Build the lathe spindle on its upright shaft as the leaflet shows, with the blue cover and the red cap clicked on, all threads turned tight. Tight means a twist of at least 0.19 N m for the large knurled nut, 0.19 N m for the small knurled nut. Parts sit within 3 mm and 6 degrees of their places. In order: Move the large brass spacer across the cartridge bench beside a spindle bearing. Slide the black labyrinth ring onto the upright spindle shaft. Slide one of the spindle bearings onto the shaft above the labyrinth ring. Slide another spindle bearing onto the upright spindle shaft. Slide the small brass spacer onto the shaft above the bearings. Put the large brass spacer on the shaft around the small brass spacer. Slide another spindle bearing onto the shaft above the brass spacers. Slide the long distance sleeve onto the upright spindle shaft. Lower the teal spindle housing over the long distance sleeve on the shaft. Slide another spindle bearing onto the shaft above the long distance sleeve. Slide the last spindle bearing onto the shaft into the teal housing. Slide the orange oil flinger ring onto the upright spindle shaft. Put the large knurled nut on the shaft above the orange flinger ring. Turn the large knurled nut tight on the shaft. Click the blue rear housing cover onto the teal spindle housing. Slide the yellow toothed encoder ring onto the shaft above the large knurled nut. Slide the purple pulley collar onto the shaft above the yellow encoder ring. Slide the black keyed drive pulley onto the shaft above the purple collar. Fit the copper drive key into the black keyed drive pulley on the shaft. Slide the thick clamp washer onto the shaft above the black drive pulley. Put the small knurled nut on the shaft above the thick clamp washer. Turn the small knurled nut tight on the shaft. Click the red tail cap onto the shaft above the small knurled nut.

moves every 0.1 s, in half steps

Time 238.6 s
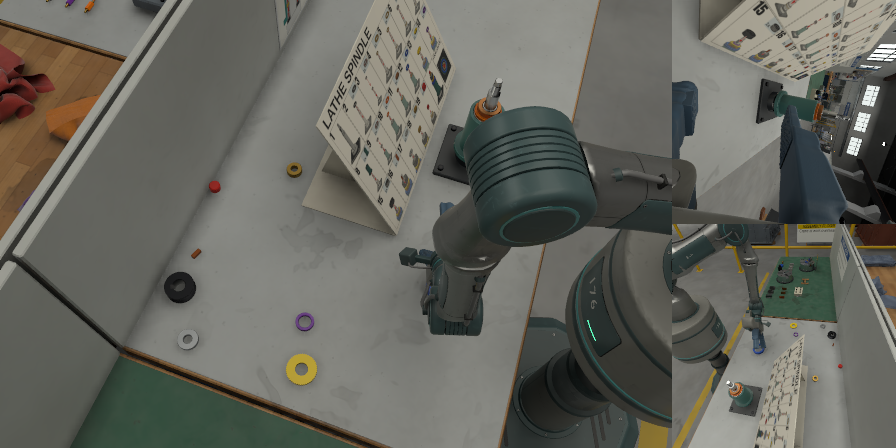C562 R549741384509543590521411540089e544620326

R486520479479462465500
R488520479480462464500
R487520478479462466500
R487520477479462464500
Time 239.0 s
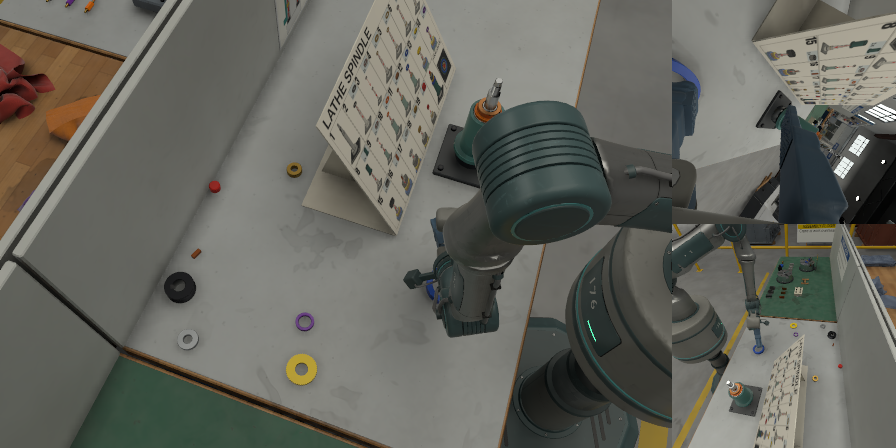C562 R546745380499554584488416553089e545616325

R491522476480462465500
R493520478481464467500
R498512488488478480500
R501502496495492493500
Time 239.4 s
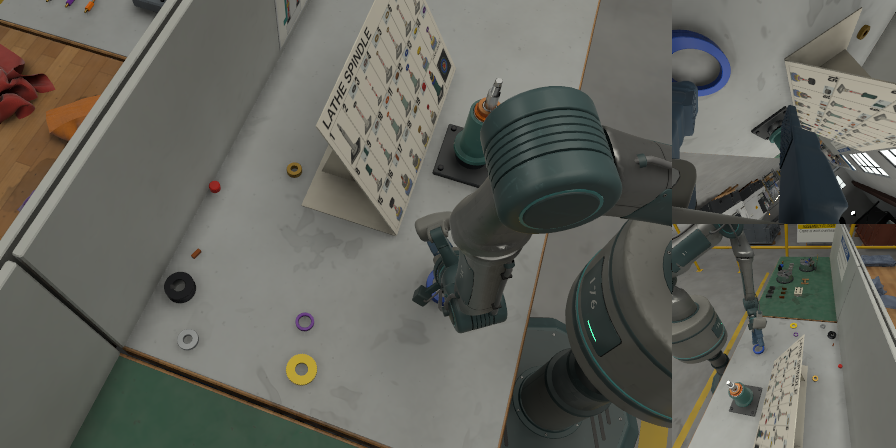C562 R544750375492566574453432556089e546614326

hold
R502498501
hold
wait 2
R501498502
